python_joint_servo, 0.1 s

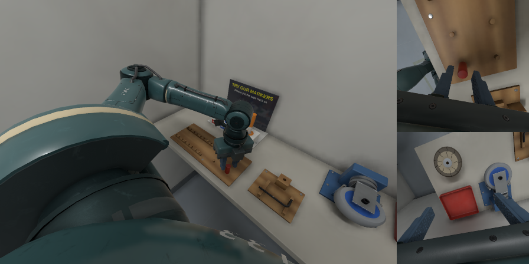R joints 116 37 -100 82 -70 99 -135, 508 -204 266, 0 0 -100, 0 100 0, 110. L joints 83 64 -95 125 82 -82 -53, 360 244 43, 0 -1 -100, 91 -41 0, 34. Torso joints 343. Base. Head 51 41. Camera 82 66 473, 47 59 -66, 78 -62 0
right.servo_j([2.022, 0.643, -1.744, 1.433, -1.229, 1.721, -2.358])
right.gripper.move(0.110)
left.servo_j([1.456, 1.112, -1.660, 2.181, 1.425, -1.439, -0.918])
left.gripper.move(0.034)
torso.move(0.343)
base.move(0.000, 0.000, 0.000)
head.move(0.896, 0.723)

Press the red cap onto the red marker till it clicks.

left.servo_j([1.434, 1.108, -1.671, 2.174, 1.399, -1.419, -0.917])
